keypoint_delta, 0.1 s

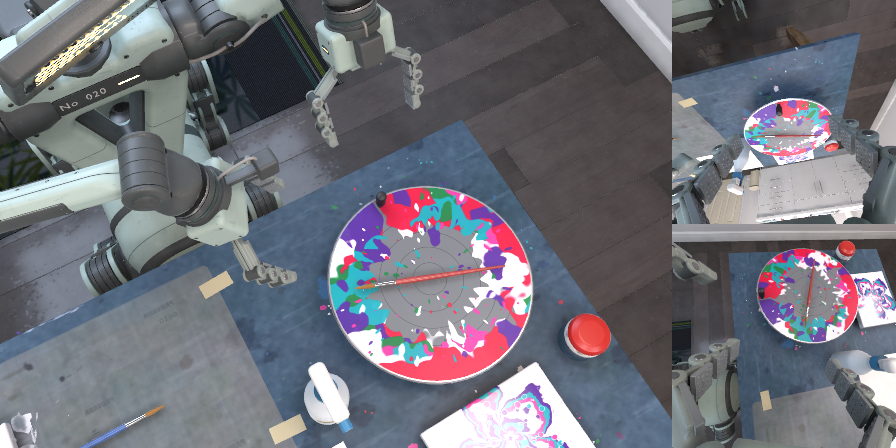R -68 784 301, 50 87 7, 15 0 -99, 116. L 51 778 459, 20 91 -37, 88 0 47, 116. Camera 988, 0 93 37, 100 0 0

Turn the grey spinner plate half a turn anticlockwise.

done
